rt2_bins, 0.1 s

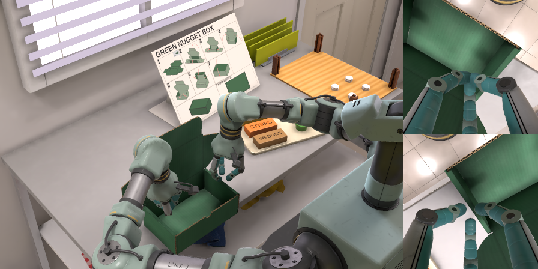R 529 -85 105, 3 11 -99, 86 50 8, 17, tips 0 -16 146, 14 8 147, -15 8 147. L 532 118 107, 5 -20 -98, -85 51 -15, 0, tips 0 5 144, 6 -3 145, -4 -4 145. Base. Camera -269 710 1164, 58 -52 -63, -66 -75 0

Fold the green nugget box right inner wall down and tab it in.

0 129 129 128 136 125 129 242 128 129 128 126 127 128 129 127 128 128 133 127 115 124 128 249 128 133 131 134 124 134 122 125 134 128 128 128
